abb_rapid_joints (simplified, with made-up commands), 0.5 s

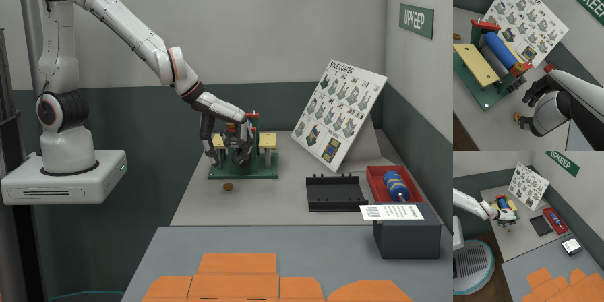R joints 27 2 125 37 40 -93, 538 -127 86, 1 -3 -100, 95 33 0, 35, tips 21 38 177, 33 95 178, 9 94 178, -14 57 94, -30 55 84. Torso joints 441. Base. Camera 669 -1569 532, -9 96 -28, 100 8 -5
MoveAbsJ [27.2,1.8,125.3,37.5,39.9,-93.0], v10, fine, tool0;
g_MoveTo 35.4;
Set_thumb [20.9,37.9,176.8];
Set_index [33.2,94.8,178.3];
Set_middle [9.3,94.4,178.2];
Set_ring [-13.7,56.7,93.9];
Set_little [-30.1,55.4,84.2];
Set_torso [441.2];
Set_base [0.0,0.0,0.0];

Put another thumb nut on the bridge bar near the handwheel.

MoveAbsJ [31.4,13.2,118.2,36.3,54.6,-119.9], v100, fine, tool0;
g_MoveTo 35.3;
Set_thumb [21.3,38.4,176.5];
Set_index [33.2,94.9,178.3];
Set_ring [-13.8,56.8,94.0];
Set_little [-29.8,55.4,84.1];
Set_base [-0.1,0.0,0.0];
